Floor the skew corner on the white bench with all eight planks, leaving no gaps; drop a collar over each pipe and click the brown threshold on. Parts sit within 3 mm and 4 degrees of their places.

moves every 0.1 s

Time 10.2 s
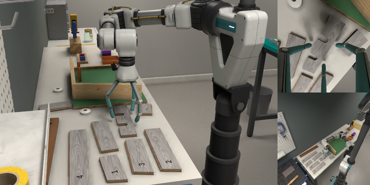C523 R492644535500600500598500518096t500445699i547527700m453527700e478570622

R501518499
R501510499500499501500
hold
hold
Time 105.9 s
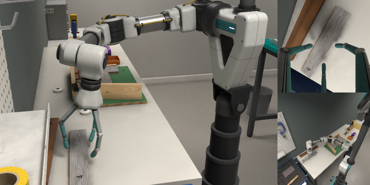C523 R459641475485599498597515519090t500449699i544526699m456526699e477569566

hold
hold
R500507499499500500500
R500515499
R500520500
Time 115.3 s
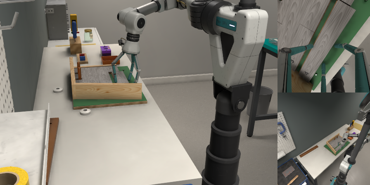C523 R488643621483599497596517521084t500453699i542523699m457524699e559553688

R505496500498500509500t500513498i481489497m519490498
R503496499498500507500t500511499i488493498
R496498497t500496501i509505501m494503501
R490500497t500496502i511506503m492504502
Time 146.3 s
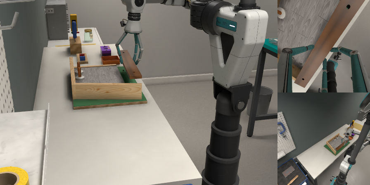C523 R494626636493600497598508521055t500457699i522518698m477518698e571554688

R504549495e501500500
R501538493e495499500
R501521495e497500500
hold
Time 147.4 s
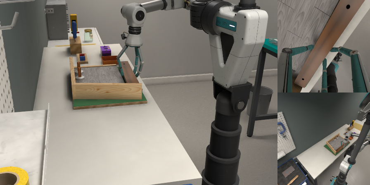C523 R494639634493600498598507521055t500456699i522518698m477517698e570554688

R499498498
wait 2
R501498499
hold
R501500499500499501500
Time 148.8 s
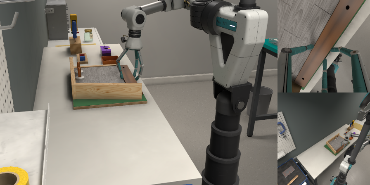C523 R494643634493600497597508522059t500454699i523519698m476519698e570554688

Rt500498500i503501500m497501500
Rt500492500i514505500m486506500
Rt500491500i515505501m485506501
Rt500495500i512503501m489504501
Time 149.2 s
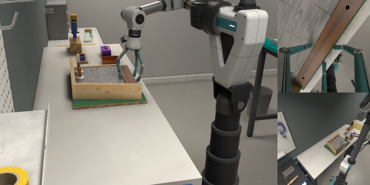C523 R494643634493600497597508522084t500445699i538524699m462524699e570554688

Rt500502500
R501494499t500505500m498499500
R500485499500500501500t500505500m499499500
R499479498499500503500t500505500i498498500m502498500
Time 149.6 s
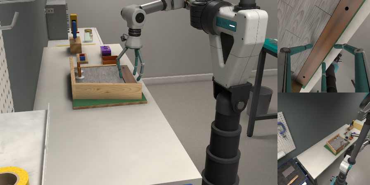C523 R494640634492600497597508522083t500451699i540524699m459523700e570554688

R497480498499500506500t500505500e516505500
R496486497499501509500t500505500i496497500m504497500e519505499
R494492497499501510500t500505500i496498500m504498500
R493497497498501511500t500505500i496498500m504498500
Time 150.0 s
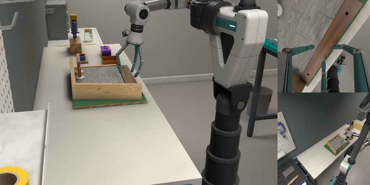C523 R491636634482598496596518521071t500457699i536521699m464521700e575555688

R492499497498501511500t500505500i496498500m504498500
R492503497498500510500t500505500i496498500m504498500
R492509497499500507500t500502500
R494512497499500504500t500507499i491494499m510494498
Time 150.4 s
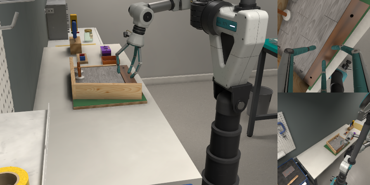C523 R488637633472596494594529521061t500462699i532519699m468518700e580556688

R496513497t500502500i497498500m503498500
R499511498i502501500m498501500
R500509499t500498501m495503501
R500510499m494504501
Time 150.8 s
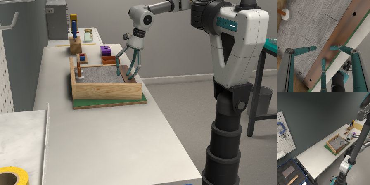C523 R487640633471595494593530520052t500464700i528514697m474514697e580556688

Ri505505502m492505502
Ri506506503m491507503
Ri507507504m490507504
Ri507508504m489508504
R499508499i508509504m488509504
R499503499i509509504m487510504e502504500
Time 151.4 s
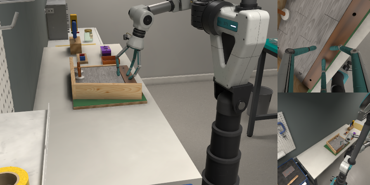C523 R487640633471596494593529520053t500464700i528515698m474515698e579556688

R499493499i510510505m486510505e505504500
R498482500500500502500t500498500i513511504m483512504e509502499
R496471502499500504500i512510502m485510502e514502498
R492466504499500507500t500496500i503501499m497502499e518503498
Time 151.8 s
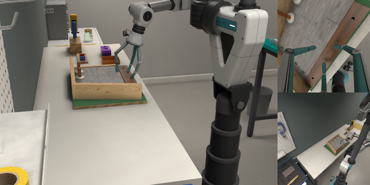C523 R486634634469595494593532520078t500462700i540526702m457526702e581556688

R489469506498500510500t500496500i498496498m505496498
R485474507498500512500t500494500i499497498m504496498
R484478509497500513500i500499499m502498499
R483478509497500513500t500495500i503501500m498501500
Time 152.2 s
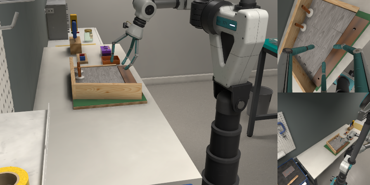C523 R480625636456590491587545519077t500456700i538523700m461522700e588558686

R483479509497500513500i503501500m498501500
R483479509497500513500t500495500i504502500m496502500e520514495
R483479509497500513500t500496500i503502500e519516495
R483479510497500513500t500496500i504502500m496502500
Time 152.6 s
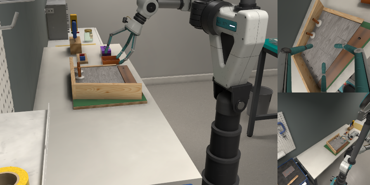C523 R473617640443581488580558517086t500450700i543525700m457525700e595562685

R483479509497500513500t500496500i504502500m496502500
R483480509497500513500t500495500i504503500m496503500
R483480508497500513500t500495500i504503500m496503500
R483481509498500513500t500496500i504502500m496502500
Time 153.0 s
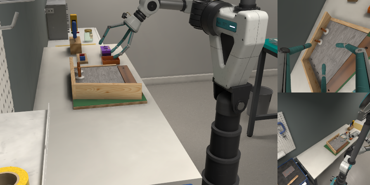C523 R467611643433573485571569515097t500445700i547527700m453527700e599566683

R485482507498500512500t500496500i504502500m496502500
R488486505499500509500e506515497
R494492502499500505500
R497496500
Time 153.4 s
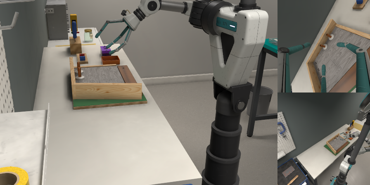C523 R462605645425564484563577514105t500441700i551529700m449529700e601571682

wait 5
R500500498
hold
hold
R500499498
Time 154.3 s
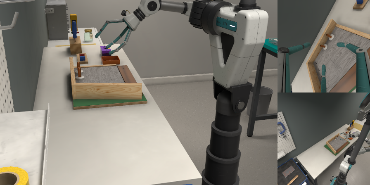C523 R462605645425564484562577514105t500441700i551529700m449529700e601571682

hold
hold
hold
hold
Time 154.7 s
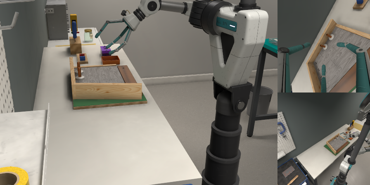C523 R462605645425564484562577514105t500441700i551529700m449529700e601571682

hold
hold
hold
hold
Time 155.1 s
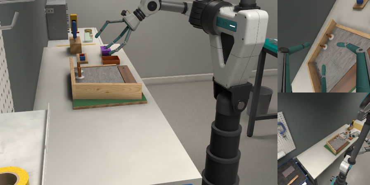C523 R462605645425564484562577514105t500441700i551529700m449529700e601571682

done
